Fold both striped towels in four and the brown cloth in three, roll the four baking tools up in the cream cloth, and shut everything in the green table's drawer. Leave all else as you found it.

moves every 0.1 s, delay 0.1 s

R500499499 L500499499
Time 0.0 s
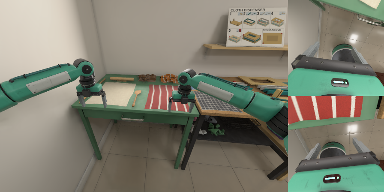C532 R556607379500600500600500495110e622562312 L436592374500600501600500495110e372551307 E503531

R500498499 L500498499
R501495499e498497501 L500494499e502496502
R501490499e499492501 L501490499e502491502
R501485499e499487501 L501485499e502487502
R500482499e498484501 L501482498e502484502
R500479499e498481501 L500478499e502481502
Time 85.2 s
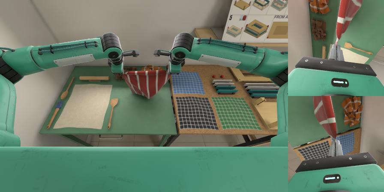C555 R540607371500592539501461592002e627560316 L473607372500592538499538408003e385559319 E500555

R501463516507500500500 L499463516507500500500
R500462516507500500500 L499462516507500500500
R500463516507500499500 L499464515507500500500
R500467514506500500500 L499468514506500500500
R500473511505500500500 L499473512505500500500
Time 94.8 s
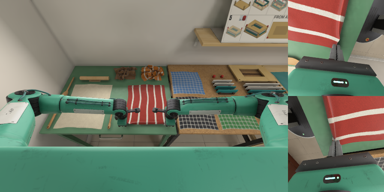C555 R541679319500600500501500600002e628596303 L473679320501600500499500400003e384598308 E500555

R500492494 L500492494
R500494495 L500494495
R500499498 L500498498
R500503502 L500503501
R500505504 L500506503
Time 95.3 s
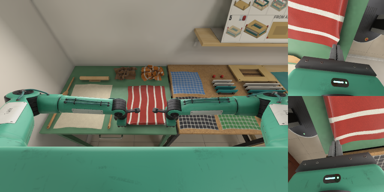C555 R541677318500600500501500600002e629595303 L473677319501600500499500400003e384597308 E500555

R500505505 L500505505
R500505504 L500504505
R500504504 L500504504
L500503502
hold
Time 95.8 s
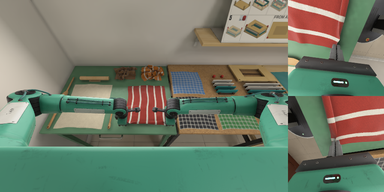C555 R541680320500600500501500600002e628596304 L473680321501600500499500400003e385598308 E500555

hold
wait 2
R500495497 L500494497e500494504
R500490495 L500489495e499493504
R500486494 L500486494
R500486493 L499486493
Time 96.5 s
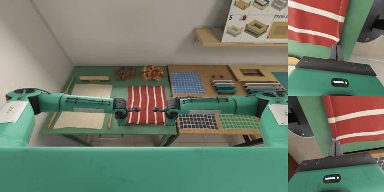C555 R541677319500600500501500600002e629595303 L473677320501600500499500400003e384596309 E500555

R500487494 L500487494
R500489496 L500490495
R500494498 L500494497
hold
hold
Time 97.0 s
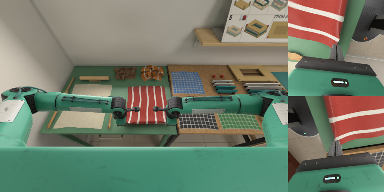C555 R541672317500600500501500600002e630594303 L473672318501600500499500400003e383594309 E500555

R500499499
hold
R500500499 L500500499
R500502499 L500502499
R500503499 L500503500
R500504499 L500504500
R500506500 L500505500
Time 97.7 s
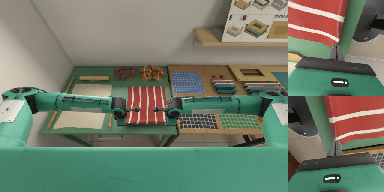C555 R541673317500600500501500600002e630594303 L473673318501600500499500400003e383595309 E500555

R500507500 L500506499
R500507501 L499507500
R500507501 L499507501
R500506501 L500506502
R500506502 L500506503
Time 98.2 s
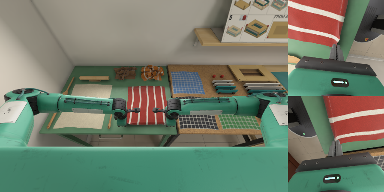C555 R541677318500600500501500600002e629596303 L473677319501600500499500400003e384596308 E500555

R500505504 L500505504
R500504505 L500504505
R500503505 L500503505
R500502504 L500502504
R500501503e497497504 L500501503
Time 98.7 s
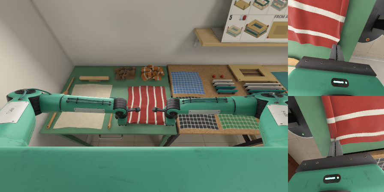C555 R541680321500600500501500600002e628597303 L473679322501600500499500400003e385597308 E500555

R500500502 L500501502
R500500501
hold
hold
R500497497502500500500 L499497497502500501500
R500494495504500500500 L499495495504500501500
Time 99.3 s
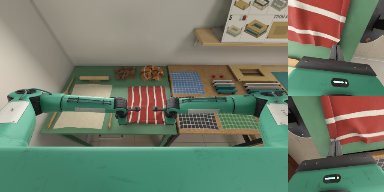C555 R541680322500600500501500600002e628596304 L473680322501600500499500400003e385597309 E500555

R500492491506499500500 L499493491506500500500
R500491488508499500500 L499492487508500500500
R500493483511500499500 L499493483511500501500
R500496480513500499500 L499496480513500501500
R499498479514500500500 L499499478514501500500
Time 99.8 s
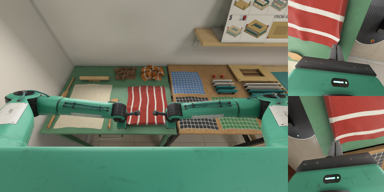C555 R541677317501599513501487599002e630597302 L473677317500599513499513401003e383598307 E500555

R499499478514500500500 L499500478514501500500
R500500477513500500500 L500500477513500500500
R500501478513500500500 L500501477512500500500e504515492
R500502478512500499500 L500502478512500500500e505515493
R500502478511500499500 L500502479512500500500
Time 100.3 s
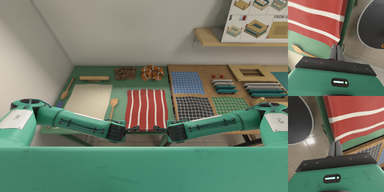C555 R541677306500593537501463593002e631605295 L472677306500593536499536407003e383606302 E500555

R500502480510500500500 L500502480510500500500
R500502483508500500500 L500502483508500500500
R499502487506500500500e495509496 L500501487506500500500
R499501491504500500500 L500501491504500500500
R500500495502500500500 L500501495
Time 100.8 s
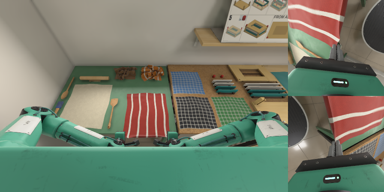C555 R541678296501585552501448585002e628613291 L472678297500585552499552415003e386614297 E500555

L500500497501500500500
L500499499
hold
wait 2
R500500500
hold
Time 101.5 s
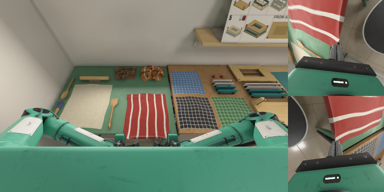C555 R541679296501585553501447585002e628613290 L473678296500585553499553415003e386615296 E500555

hold
hold
R500500499501500500540 L500500499500500500540
R500500499501500500540 L500500499500500500540
R500499499500500500531 L500499499500500500540
hold
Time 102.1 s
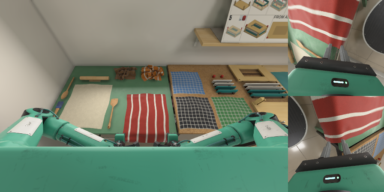C555 R541679296501585553501447585045e628613290 L473679296500585553499553415039e386615296 E500555

hold
hold
hold
hold
R500499497 L500499497
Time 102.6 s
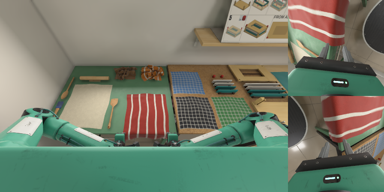C555 R541679296501585553501447585046e628613290 L473678296500585553499553415046e386615296 E500555

R500498493 L500498494
R499495489 L500495490
R499492487 L499492487
R500486489496500500500 L499486488496500500500
R500480494490500500500 L500480494490500501500e497489508
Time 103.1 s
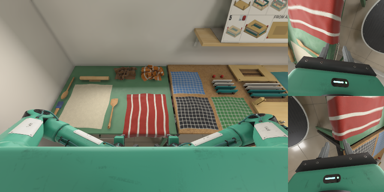C555 R541676291500585552501448585046e628614289 L472676292501585552499552415046e387616295 E500555

R500475499486500500500 L500475499487500501500e496483513
R500473501486500500500 L501473501487500500500e495482513
R500474499488500500500 L500475499488500500500
R499478498491500500500 L500478498490500500500
R499485499494501500500 L500481498493500500500
